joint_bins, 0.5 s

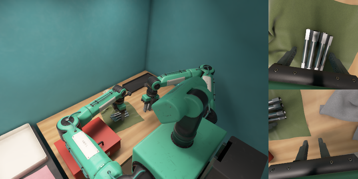R joints 105 66 -101 134 99 -78 80, 414 -243 81, 0 17 -99, -23 -96 -17, 29. L joints 87 3 -91 83 87 -88 -22, 556 -113 16, 0 -1 -100, -98 22 0, 91. Torso joints 551. Base. Camera -63 374 841, 56 -56 -61, -69 -72 3

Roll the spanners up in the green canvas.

128 128 128 128 128 128 128 67 128 128 128 128 128 128 128 199 128 128 128 128
